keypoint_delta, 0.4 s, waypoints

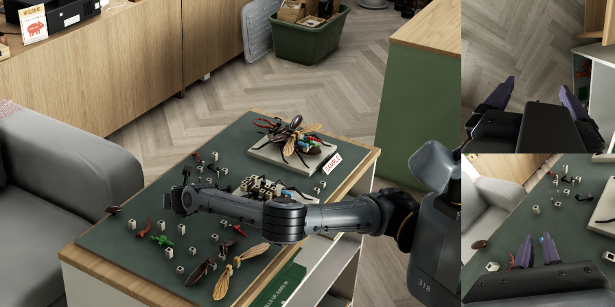R -136 1182 1588, -15 61 78, 99 8 12, 21. L 196 1404 930, 0 100 0, -55 0 84, 94. Base. Camera 2110, 1 54 84, 100 -2 0

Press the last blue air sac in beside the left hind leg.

R444494505589525495586520458 L500500500500500501500500501 B500500500
